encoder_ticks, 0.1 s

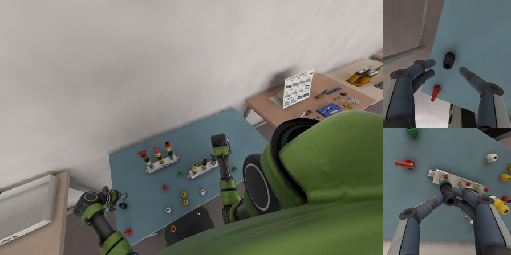R joints 19 -13 118 -21 -81 -136, 375 -349 977, -5 14 -99, -43 89 15, 10, tips 0 -13 142, 12 16 145, -12 14 145. L joints 25 -9 101 32 -96 83, 383 320 897, -3 13 -99, 26 -96 -13, 45, tips 0 31 145, 12 -30 147, -12 -31 146. Torso joints 790. Base. Camera 98 -31 1788, 55 -26 -79, -43 -90 0
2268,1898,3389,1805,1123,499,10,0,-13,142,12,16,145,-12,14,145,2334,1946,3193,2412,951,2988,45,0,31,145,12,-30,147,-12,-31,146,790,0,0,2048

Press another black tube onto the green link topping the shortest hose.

2268,1897,3353,1804,1153,512,0,0,20,121,12,-17,128,-12,-17,128,2330,1947,3192,2411,951,2992,45,0,31,145,12,-31,146,-12,-31,146,789,0,0,2048
